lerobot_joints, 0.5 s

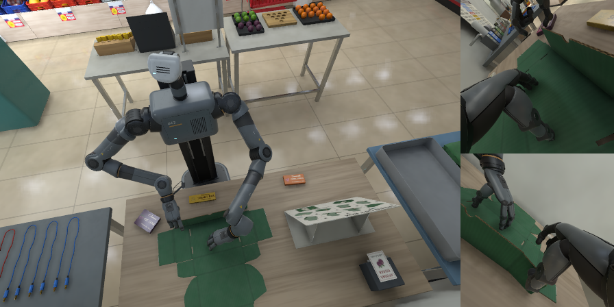R joints 6 63 -58 129 -24 -58 87, 459 -163 861, 34 1 -94, 94 5 34, 37, tips 17 10 113, 27 83 115, 6 44 75, -13 40 67. L joints 42 28 -48 78 80 -63 -55, 571 19 796, 3 -3 -100, 2 100 -3, 96, tips 17 12 121, 29 -106 123, 6 -107 124, -18 -107 121. Torso joints 675. Base. Camera 846 36 1975, -54 12 -83, 26 96 -4
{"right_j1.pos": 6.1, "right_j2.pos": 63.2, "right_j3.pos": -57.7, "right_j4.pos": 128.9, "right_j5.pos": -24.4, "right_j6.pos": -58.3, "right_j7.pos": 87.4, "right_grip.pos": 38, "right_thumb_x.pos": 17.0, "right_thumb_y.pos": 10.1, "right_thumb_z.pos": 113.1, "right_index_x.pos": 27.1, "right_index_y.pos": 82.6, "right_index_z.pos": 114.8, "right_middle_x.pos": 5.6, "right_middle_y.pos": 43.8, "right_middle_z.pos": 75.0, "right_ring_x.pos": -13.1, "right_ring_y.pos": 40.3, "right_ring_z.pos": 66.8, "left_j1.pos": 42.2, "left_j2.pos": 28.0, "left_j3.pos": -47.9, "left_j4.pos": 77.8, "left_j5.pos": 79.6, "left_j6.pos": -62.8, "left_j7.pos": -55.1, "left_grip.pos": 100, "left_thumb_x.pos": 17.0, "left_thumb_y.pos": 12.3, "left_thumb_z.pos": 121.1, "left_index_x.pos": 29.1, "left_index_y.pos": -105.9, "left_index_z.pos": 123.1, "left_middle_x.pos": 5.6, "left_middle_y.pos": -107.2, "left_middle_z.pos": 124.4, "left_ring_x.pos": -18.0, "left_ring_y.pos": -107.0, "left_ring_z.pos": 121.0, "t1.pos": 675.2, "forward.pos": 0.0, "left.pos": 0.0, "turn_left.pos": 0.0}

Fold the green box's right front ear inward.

{"right_j1.pos": 9.8, "right_j2.pos": 68.0, "right_j3.pos": -58.5, "right_j4.pos": 119.7, "right_j5.pos": -14.1, "right_j6.pos": -41.3, "right_j7.pos": 83.1, "right_grip.pos": 38, "right_thumb_x.pos": 17.1, "right_thumb_y.pos": 9.7, "right_thumb_z.pos": 113.4, "right_index_x.pos": 26.6, "right_index_y.pos": 82.7, "right_index_z.pos": 115.0, "right_middle_x.pos": 5.6, "right_middle_y.pos": 43.8, "right_middle_z.pos": 75.1, "right_ring_x.pos": -13.1, "right_ring_y.pos": 40.0, "right_ring_z.pos": 67.1, "left_j1.pos": 42.5, "left_j2.pos": 26.5, "left_j3.pos": -49.2, "left_j4.pos": 73.9, "left_j5.pos": 79.4, "left_j6.pos": -62.8, "left_j7.pos": -56.4, "left_grip.pos": 91, "left_thumb_x.pos": 17.4, "left_thumb_y.pos": 7.4, "left_thumb_z.pos": 122.1, "left_index_x.pos": 29.2, "left_index_y.pos": -105.9, "left_index_z.pos": 123.1, "left_middle_x.pos": 5.6, "left_middle_y.pos": -95.0, "left_middle_z.pos": 127.0, "left_ring_x.pos": -18.0, "left_ring_y.pos": -107.0, "left_ring_z.pos": 121.0, "t1.pos": 674.3, "forward.pos": 0.0, "left.pos": 0.0, "turn_left.pos": 0.0}
